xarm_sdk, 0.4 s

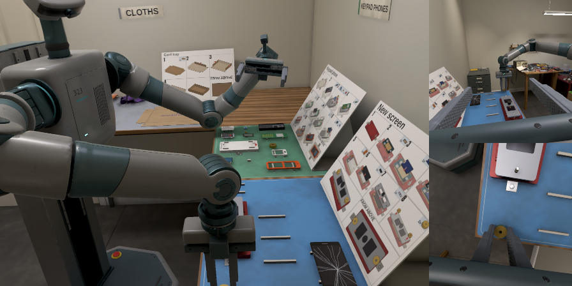R 627 -388 27, 0 0 -100, 98 22 0, 27. L 627 173 312, 4 -100 -7, -99 -5 12, 128. Camera 770 -853 576, -26 87 -42, 96 26 -7
right.set_servo_cartesian([627.1, -387.8, 27.0, -180.0, -0.1, 102.7])
right.set_gripper_position(179)
left.set_servo_cartesian([627.3, 172.7, 312.0, 120.5, -82.0, -27.9])
left.set_gripper_position(850)

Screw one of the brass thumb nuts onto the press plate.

right.set_servo_cartesian([625.6, -378.2, 83.7, -179.8, 0.2, 131.4])
right.set_gripper_position(114)
left.set_servo_cartesian([627.0, 172.8, 312.1, 120.6, -82.0, -28.0])
